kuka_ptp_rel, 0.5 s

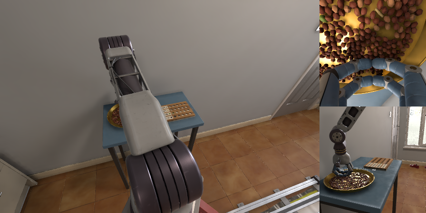R joints 46 69 72 -24 37 5, 648 -540 7, -13 -21 -97, 84 -54 1, 0, tips 18 -7 130, 18 7 130, -18 6 131, -18 -6 131. Torso joints 528. Head -69 42. Camera 173 112 707, 27 -70 -66, -93 -36 0

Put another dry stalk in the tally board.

PTP_REL {A1 0.23, A2 -0.86, A3 0.46, A4 1.56, A5 0.26, A6 -1.65}
